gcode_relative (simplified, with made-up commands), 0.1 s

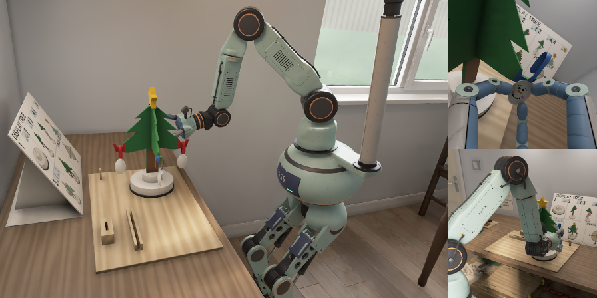R 521 -183 938, 97 1 -25, 1 -100 1, 34, tips 0 -26 133, 21 12 132, -21 12 133. Base. Camera 799 916 1372, -42 -82 -39, -90 42 9

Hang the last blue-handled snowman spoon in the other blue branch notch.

G91 G1 X0.7 Y0.3 Z-1.2 A0.0 B0.0 C0.0 S19.1
